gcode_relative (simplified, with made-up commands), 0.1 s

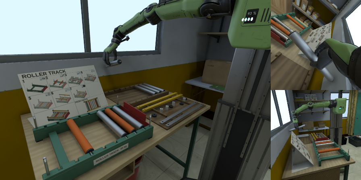R 277 -725 279, -8 0 -100, 98 19 -8, 25, tips 20 26 124, 22 67 126, 4 65 125, -12 61 120. Base. Camera 690 194 445, -53 -78 -34, -83 55 4

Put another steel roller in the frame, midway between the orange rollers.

G91 G1 X18.3 Y3.9 Z8.7 A0.0 B0.2 C-0.3 S9.8
M100 (ring) -0.1 -1.0 0.3
